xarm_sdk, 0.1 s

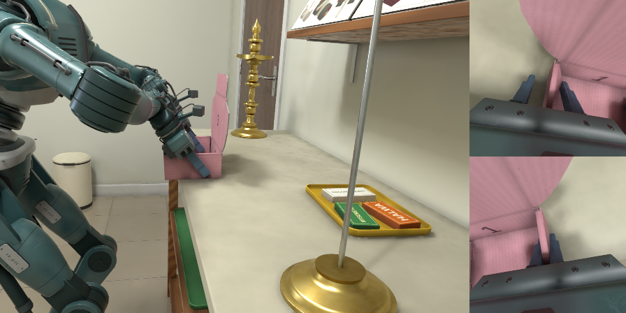R 453 -144 822, 63 -1 -78, -1 -100 0, 9. L 461 61 838, 63 1 -78, 0 -100 -1, 51. Base. Camera 338 -1023 1096, 21 94 -25, 98 -20 6
right.set_servo_cartesian([452.7, -143.8, 822.4, 179.8, -39.1, -0.4])
right.set_gripper_position(68)
left.set_servo_cartesian([460.7, 61.3, 838.2, -178.9, -39.1, -1.0])
left.set_gripper_position(394)
base.move(0.0, 0.0, 0.0)

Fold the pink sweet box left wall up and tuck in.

right.set_servo_cartesian([452.5, -143.0, 818.7, 180.0, -39.7, -0.3])
right.set_gripper_position(0)
left.set_servo_cartesian([462.1, 56.5, 834.1, -178.8, -39.8, -1.1])
left.set_gripper_position(85)
base.move(-0.1, 0.0, 0.0)
